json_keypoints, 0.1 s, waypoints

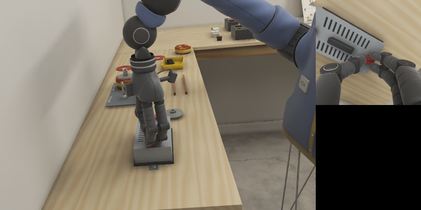R 683 147 74, 0 0 -100, -27 96 0, 7, tips 0 -16 176, 15 14 177, -15 13 177. Camera 746 915 494, -10 -91 -40, -98 15 -9
{"arm": {"points": [683.0, 146.5, 194.5, 686.9, 133.8, 74.4, 679.6, 159.9, 74.5], "thumb": [0.0, -16.1, 176.4], "index": [15.2, 13.6, 177.1], "middle": [-15.2, 13.3, 177.0]}}

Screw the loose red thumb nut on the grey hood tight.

{"arm": {"points": [678.6, 147.5, 191.6, 674.8, 138.4, 71.6, 681.6, 157.2, 71.6], "thumb": [0.0, -6.2, 172.3], "index": [15.2, 8.2, 175.8], "middle": [-15.2, 10.7, 175.7]}}
